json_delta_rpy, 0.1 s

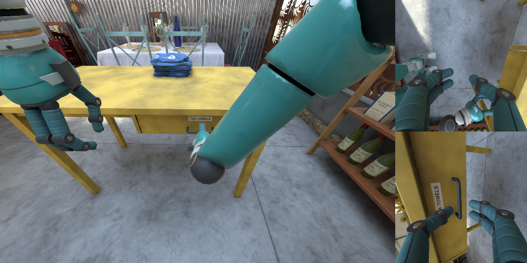R 567 -14 710, 89 2 -45, -45 0 -89, 28, tips 0 -23 146, 12 22 146, -12 22 147. L 389 211 879, 8 1 -100, 100 0 8, 29, tips 0 24 146, 12 -22 147, -12 -22 147. Base. Head 0 40. Camera 193 0 1049, 77 0 -64, 0 -100 0

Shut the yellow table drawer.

{"right": {"position": {"x": -1.5, "y": -0.2, "z": 0.3}, "rotation": {"roll": 0.0, "pitch": 0.3, "yaw": 0.0}}}
